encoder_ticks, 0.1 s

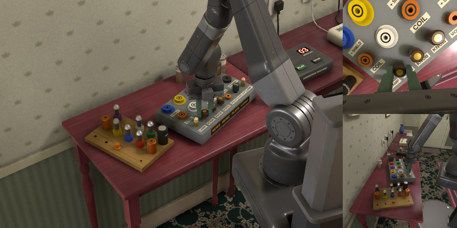R joints -32 39 114 1 27 38, 392 134 875, 0 1 -100, -10 -99 -1, 24. Torso joints 494. Camera -954 607 2025, 75 -20 -63, -28 -96 -3
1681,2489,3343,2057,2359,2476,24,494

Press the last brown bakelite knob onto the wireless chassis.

1680,2501,3343,2054,2347,2479,16,494
